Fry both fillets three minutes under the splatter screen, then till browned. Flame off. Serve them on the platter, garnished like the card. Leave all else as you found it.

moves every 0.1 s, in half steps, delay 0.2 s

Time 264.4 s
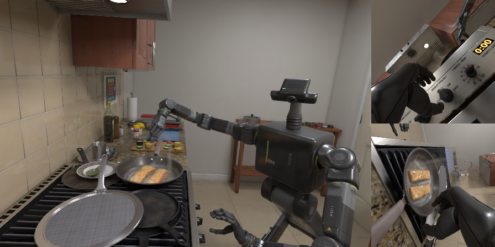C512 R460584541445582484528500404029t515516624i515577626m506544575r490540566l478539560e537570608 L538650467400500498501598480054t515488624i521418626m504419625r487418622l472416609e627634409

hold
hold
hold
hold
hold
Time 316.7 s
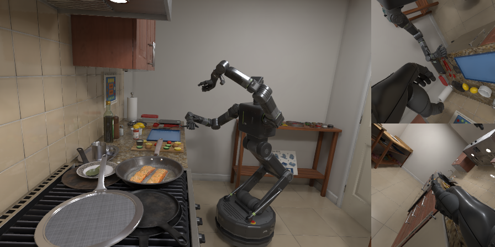C512 R524624742502585447510447416000t556600578i523549566m505549568r488547567l470552578e586618813 L531519658414541530451450428054t515488624i521419626m504418625r487418622l472416609e623521610

R510430458460504502500t499500500i500500499m500500499l500499498
R514430447462504504500l500499498e506532471
R522434436466504503500i500500498m500500498r500500498l500499498
R532444420477500506500l500499498
R539458411487498506500i500500497m500500497r500500497
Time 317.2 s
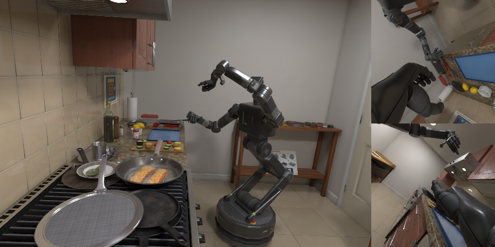C512 R526606731499565424508424435000t554600578i523549565m505549567r488546567l470551575e587624807 L531519658414542530451450428054t515488624i521419626m504418625r487418622l472416609e623521610

R540470409495498507500m500500497r500500497l500499498
R542476408497498507500i500501497m500501497r500500497
R540478409499496506500i500501497m500501497r500500497
R539480415499496506500m500501497r500500497l500499498
R534482430i501501497m500501497
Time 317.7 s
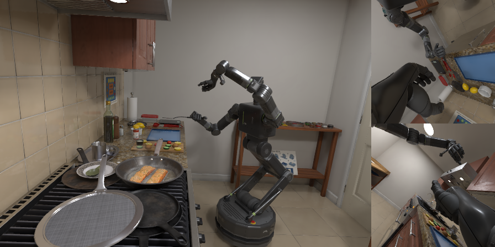C512 R535598709498558418512419442000t554600578i523549562m505548564r488545564l471549573e584629799 L531519658414541530451450428054t515488624i521419626m504418625r487418622l472416609e623521610

R526486449501498504500m500501497r500500497
R514492474i500501497m500501497l500499498
Rm500501497r500500497
R502498500i500501497m500501497
Rm500501497r500501497l500499498
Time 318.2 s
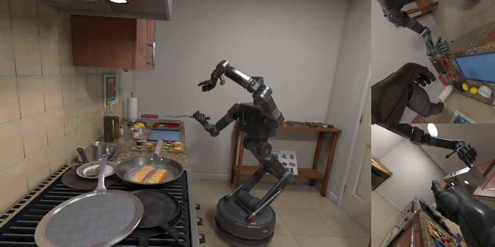C512 R540595695498558419516420442000t554600578i523549560m505547562r488544561l471548570e580630792 L531519658414541530451450428054t515488624i521419626m504418625r487418622l472416609e623521610

R502498500498500502500i500501497m500501497r500501497
Ri500501497m500501497
Rm500501497r500501497l500500498
Ri500501497m500501497
Rm500501496 B501501500
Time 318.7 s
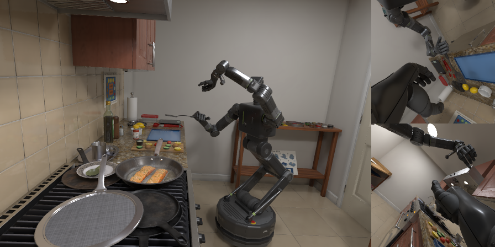C512 R540595696498557418516419443000t554600578i523547558m505545560r488543559l471547568e580630792 L531519658414541530451450428054t515488624i521419626m504418625r487418622l472416609e623521610

Rr500501497l500500498 B502505500
B504510500
R503496495t502499500m500501496 B507517499
Rt505498501r500501497l500500498 B509522499
Rt506498501 B512529499
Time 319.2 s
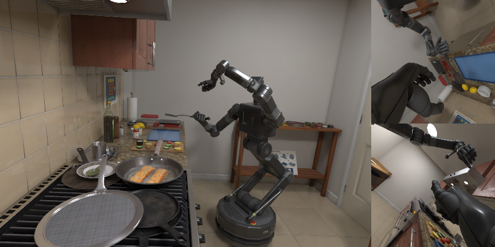C512 R540595693498557418516419443000t554600578i523547557m505544558r488542556l471547565e580630790 L531519656414542530451450429054t515488624i521419626m504418625r487418622l472416609e623521608

Rm500502496 B514534500
Rl500500499 B516538499
Rr500501497 B517542499
Rm500502496l500500499 B520547499
B522552499
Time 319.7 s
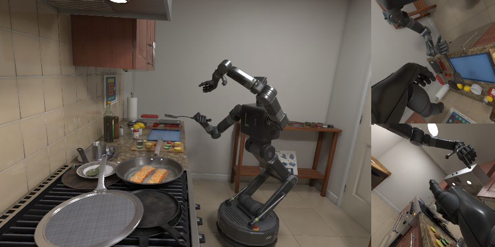C512 R540595675497557418516419443000t561597579i523547557m505543556r488542555l471546563e580630773 L531519638414541530451450429054t515488624i521419626m504418625r487418622l472416609e623521592

Rl500500499 B523557499
B524560499
Rr500501497l500500499 B526563499
B528565498
Rl500500499 B528568498
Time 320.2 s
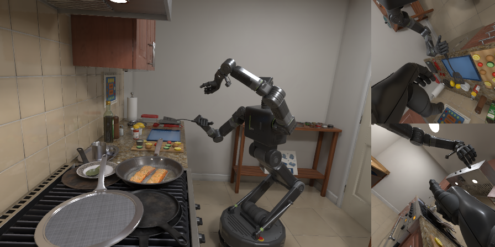C512 R541595645497557418516419443000t561597579i523547556m505543555r488541554l471546563e581630745 L531519608414541531450450429054t515488624i521419626m504418625r487418622l472416609e623521563

B529569498
Rl500500499 B530572499
B530572499
Rl500500499 B530573498
B530573498
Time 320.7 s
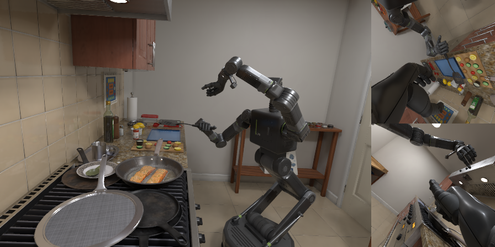C512 R541595608497557418515419443000t561597579i523547556m505542555r488541554l471545562e582630708 L531519570415541531450450429054t515488624i521419626m504418625r487418622l472416609e623521526

Rl500500499 B530572498
B530572499
B529570498
Rl500500499 B528567498
B527565498
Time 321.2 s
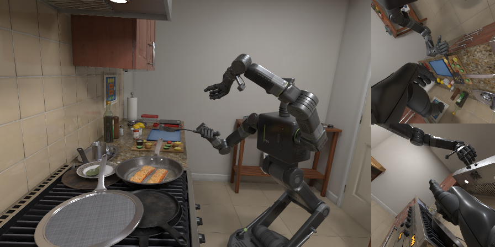C512 R541595568496557418515419443000t561597579i523547556m505542555r488541553l471545562e583630668 L531519531415541532450450429054t515488624i521419626m504418625r487418622l472416609e622521485

B526563499
Rl500500498 B525560499
B523557499
B521552499
Rr500501497 B520548499
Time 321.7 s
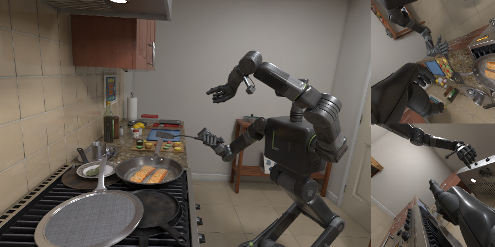C512 R541595534496557418515419443000t561597579i523547556m505542555r488541553l471544561e583630632 L531519496415541532449450430054t515488624i521419626m504418625r487418622l472416609e622521450

B519543499
B516539499
B514534499
B512528499
B510523500
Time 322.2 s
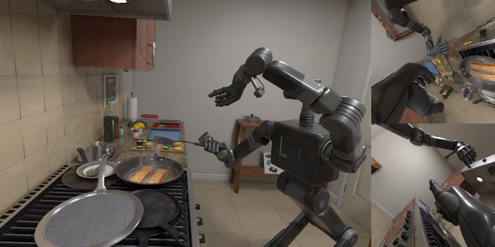C512 R540595509495558418514419442000t561597579i523547556m505542555r488541553l471544560e583630606 L530519472415541533449450430054t515488624i521419626m504418625r487418622l472416609e621521424

B507517500
B504512500
B502506499
hold
hold
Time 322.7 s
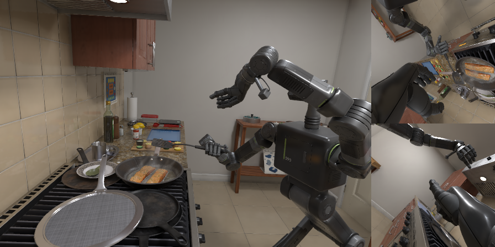C512 R540595499495558418514419442000t561597579i523547556m505542555r488541553l471544560e583630595 L530519461415541533449450430054t515488624i521419626m504418625r487418622l472416609e621521412

hold
hold
hold
hold
hold
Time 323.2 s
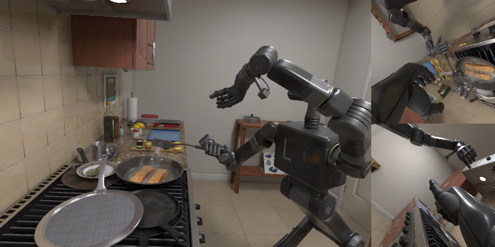C512 R540595499495557418514419443000t561597579i523547556m505542555r488541553l471544560e583630594 L530519462415541533449450430054t515488624i521419626m504418625r487418622l472416609e621521411

hold
R502474475495506491500
R502452451491512479500
R499432431487516472500
R495426428487518468500
R487420427485520466500
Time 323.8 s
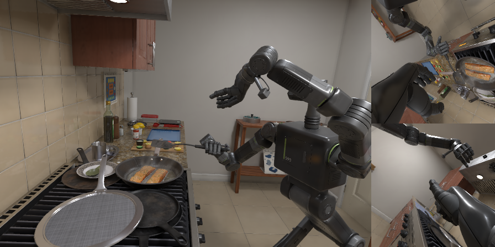C512 R540591495496555417507417445000t561597579i523547556m505542555r488541553l471544560e581630592 L530519462415542533449450430054t515488624i521419626m504418625r487418622l472416609e621521411

R481420432483520466500
R472422436483520468500
R464422441485520468500e463488417
R457426448485520466500e469490408
R455432458484518464500
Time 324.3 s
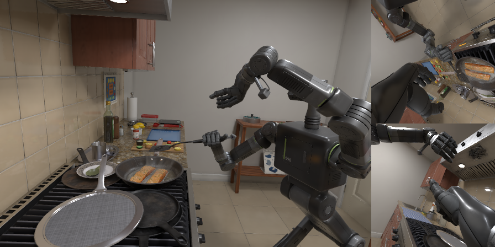C512 R536573478497545411475413457000t561597579i523547556m505542555r488541553l471544560e570625580 L530519462415541533449450430054t515488624i521419626m504418625r487418622l472416609e621521411

R452442475486514464500
R448452492486508462500
R444462507488504461500
R446474515488502461500
R452488518491502467500
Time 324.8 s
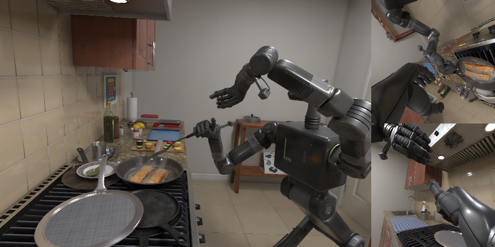C512 R524557469499534406445422472000t561597579i523547556m505542555r488541553l471544560e564622561 L530519462415541533449450430054t515488624i521419626m504418625r487418622l472416609e621521411

R462506514492502475500
R477526510
R489542506
R498554502501500506500
R506564499504500512500
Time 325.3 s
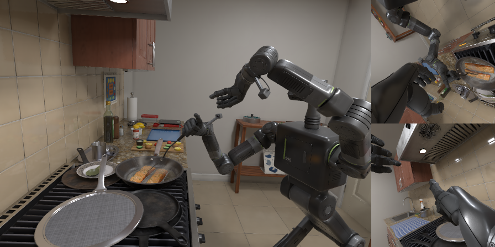C512 R513556472506526404426436478000t561597579i523547556m505542555r488541553l471544560e563621559 L530519462415541533449450430054t515488624i521419626m504418625r487418622l472416609e621521411

R521572493508500523500
R535576489511500533500
R534588487512500539500t502499501
R527592490512500539500t504498501
R509594493512500537500e531524528
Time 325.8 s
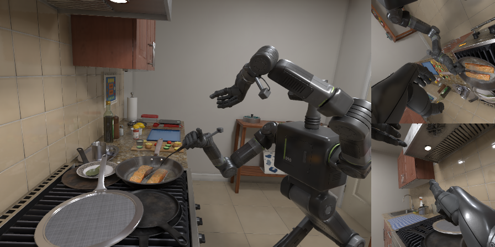C512 R516572471501531405436427475000t561597579i523547556m505542555r488541553l471544560e570628564 L530519462415541533449450430054t515488624i521419626m504418625r487418622l472416609e621521411

R493588495511500535500e525518514
R474568502508498527500
R459546508505498517500
R452520514504500510500
R455508513
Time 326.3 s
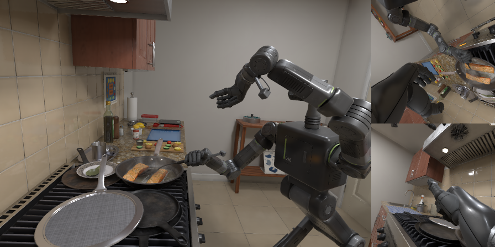C512 R517594469490539408460414468000t565595580i523547556m505542555r488541553l471544560e577634570 L530519462415541533449450430054t515488624i521419626m504418625r487418622l472416609e621521411

R473498510500500500500
hold
R500496502
Rl500500499
hold
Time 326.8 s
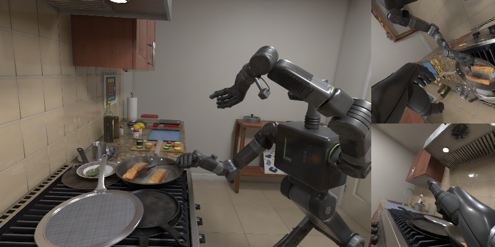C512 R508597471489540409464413467000t565595580i523547556m505542555r488540552l471544560e575633567 L530519462415541533449450430054t515488624i521419626m504418625r487418622l472416609e621521411

R500496500500498500500
R502490502501498504500l500500498
R502486502503500508500
R504484501504500512500
R508490499505500517500r499502497
R514500498508498525500l500500498
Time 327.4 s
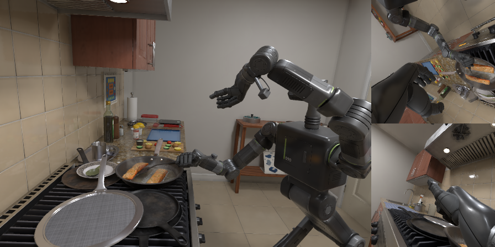C512 R508596472488540409465413466000t565595580i523547556m505542555r488540552l471543559e574632567 L530519462415541533449450430054t515488624i521419626m504418625r487418622l472416609e621521411

R517510495511500531500
R517512495511500533500r500502497
R517508495511500533500
R522500499511498531500
R534492513509494529500
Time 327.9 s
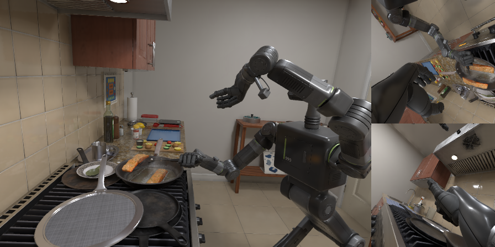C512 R510598471481543412482410461000t565595580i523547556m505542554r488540552l471542559e575633567 L530519462415541533449450430054t515488624i521419626m504418625r487418622l472416609e621521411

R554488536508488525500
R568484558505482519500
R576484573504478512500
R575482581503476508500
R574484584503476504500
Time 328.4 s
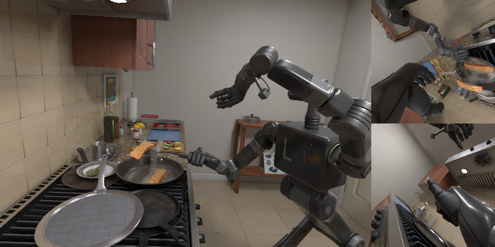C512 R519597476478543413503411455000t565595580i523547556m505542554r488540551l471542559e578634573 L530519462415541533449450430054t515488624i521419626m504418625r487418622l472416609e621521411

R567484579501476504500
R560486572501478504500
R543488552501484504500e514494538
R522492525502490502500
hold
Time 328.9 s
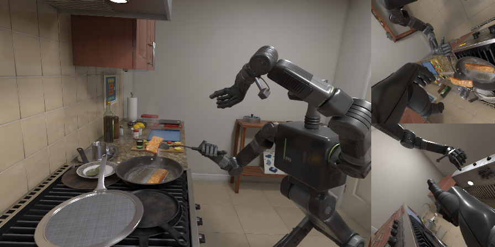C512 R537593495493543410514411456000t565595580i523547556m505542554r488540551l471542559e586635587 L530519462415541533449450430054t515488624i521419626m504418625r487418622l472416609e621521411

hold
hold
R504496499501500504500
B499499500
B498495500
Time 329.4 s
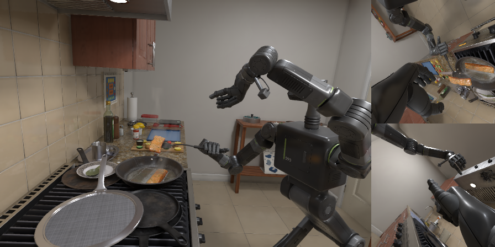C512 R539593499497543410515411457000t565595580i523547556m505542554r488540551l471542559e586634590 L530519462415542533449450430054t515488624i521419626m504418625r487418622l472416609e621521411

B496489500
B493483500
R501498506501500504500 B490478500
B487472500
B485466499
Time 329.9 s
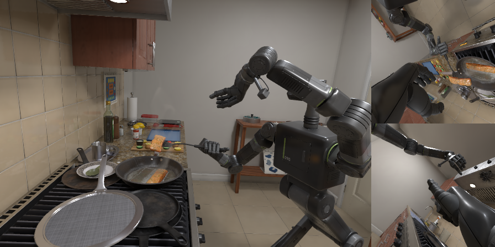C512 R540593502497544410515411457000t565595580i523547556m505542554r488540551l471542559e586635594 L530519465415541533449451430054t515488624i521419626m504418625r487418622l472416609e621521415

B483461499
B481457499
B479452500
B477448500
R503496504 B476444500
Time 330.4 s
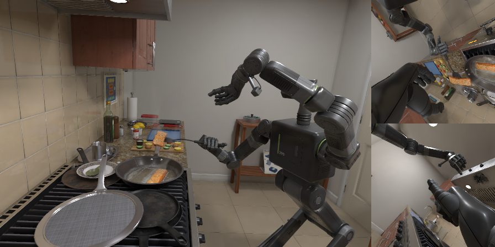C512 R540593522497544410516411456000t565595580i523547556m505542554r488540551l471542559e587635614 L531519485415541533449450430054t515488624i521419626m504418625r487418622l472416609e622521435

B474440499
B472437499
B471435499
B470433499
B469431499
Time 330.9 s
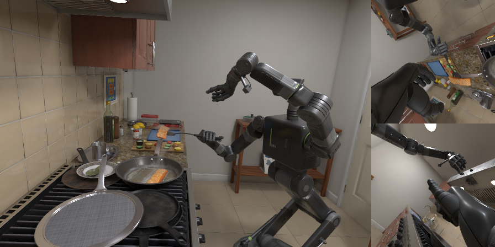C512 R541593554496544410516411456000t565595580i523547556m505542554r488540551l471542559e588635645 L532519517415541533448450430054t515488624i521419626m504418625r487418622l472416609e622521467

B469430499
B469429500
B469428499
B468428499
B469429499
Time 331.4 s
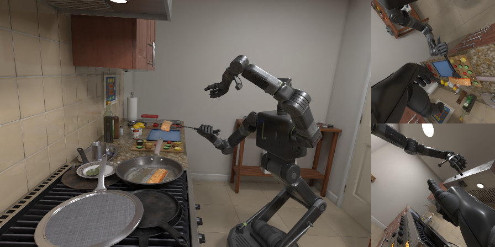C512 R543593593496543410515411457000t565595580i523547556m505542554r488540551l471542559e590635684 L533519557415541533448450430054t515488624i521419626m504418625r487418622l472416609e624521505

B469430500
B470432500
B471434499
B473437499
B474440499
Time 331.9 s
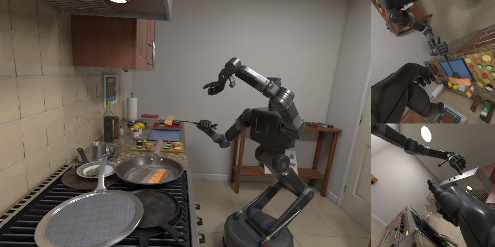C512 R545593633496543410515411457000t565595580i523547556m505542554r488540551l471542559e592635724 L535519597415542533448450430054t515488624i521419626m504418625r487418622l472416609e625521545

B474442500
B476445499
B478450499
B480455499
B482460500
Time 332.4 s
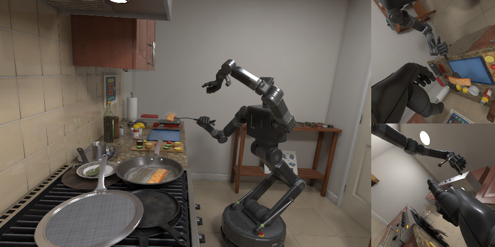C512 R546593667496543410515411457000t565595580i523547556m505542554r488540551l471542559e594635758 L536519630415542534448450431054t515488624i521419626m504418625r487418622l472416609e626521579

B485465500
B487470500
B489475500
B491480500
B494487500
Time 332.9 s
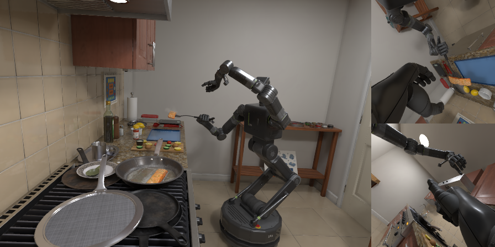C512 R547593689496543410515411457000t565595580i523547556m505542554r488540551l471542559e595634779 L537519652415541534448450431054t515488624i521419626m504418625r487418622l472416609e627521600

B497493500
hold
hold
hold
hold
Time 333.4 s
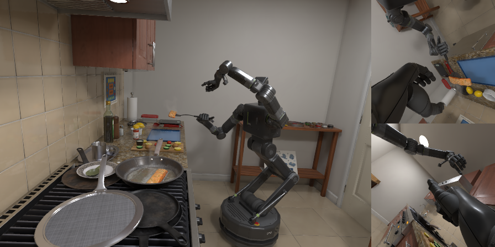C512 R547593696496543410515411457000t565595580i523547556m505542554r488540551l471542559e595634786 L537519659415541534448450431054t515488624i521419626m504418625r487418622l472416609e628521607

hold
hold
hold
hold
R489510480500500502500
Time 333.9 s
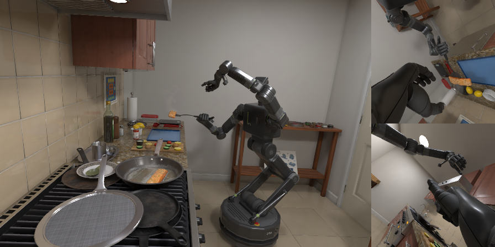C512 R547593696496543410515411457000t565595580i523547556m505542554r488540551l471542559e595635786 L537519659416541534448450431054t515488624i521419626m504418625r487418622l472416609e628521607

R474522462502502500500
R463534447502502498500
R461534445502502498500
R461536443499502496500
R461534443500502498500
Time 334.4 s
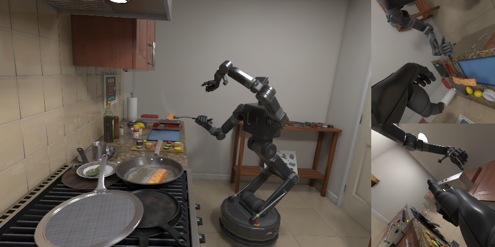C512 R543597690496544410513411456000t565595580i523547556m505542554r488540551l471542559e593635781 L537519659416541534448450431054t515488624i521419626m504418625r487418622l472416609e628521607

R463536445502502498500
R464536449502502498500
R471538458501502496500
R479536469501502496500
R489534481501502496500
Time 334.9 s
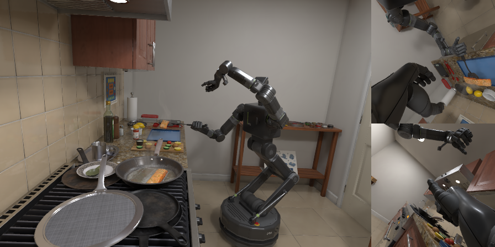C512 R533607676498543410507410457000t565595580i523547556m505542554r488540551l471542559e589636768 L537519659416541534448450431054t515488624i521419626m504418625r487418622l472416609e628521607

R495528493501502496500
hold
R502504502
hold
hold
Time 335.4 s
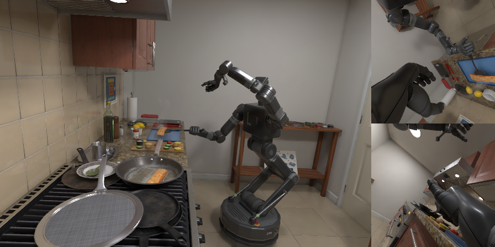C512 R529615671500544410501410456000t565595580i523547556m505542554r488540551l471542559e589637763 L537519659416541534448450431054t515488624i521419626m504418625r487418622l472416609e628521607

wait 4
R502476500500500490500
R498456500499500478500
R492436499499498468500e474478512
R488428500498498464500e466472513
R480416501498500464500e457464513
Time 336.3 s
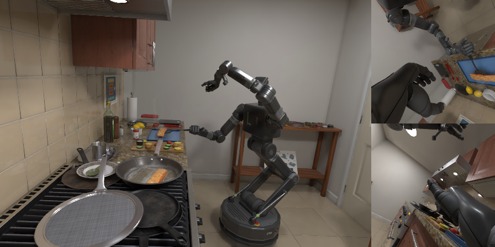C512 R529611671503543410494410457000t565595580i523547556m505542554r488540551l471542559e588636764 L537519659416541534448450431054t515488624i521419626m504418625r487418622l472416609e628521607

R474408502498500464500e455460509
R468404501498500464500e451452508
R464406502500500462500
R460412502500502464500
R464422504499502466500l500500498
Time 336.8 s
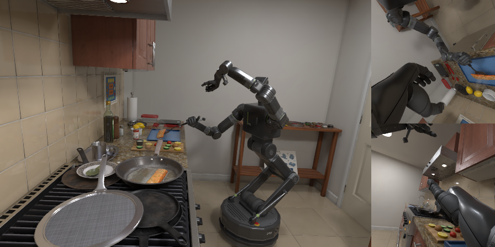C512 R524592671517538409465416459000t565595580i523547556m505542554r488540551l471542559e578628766 L537519659416541534448450431054t515488624i521419626m504418625r487418622l472416609e628521607

R486444500498500474500
R510462500499500482500
R530478497500500490500
R536480498501500492500
R540478498499500496500
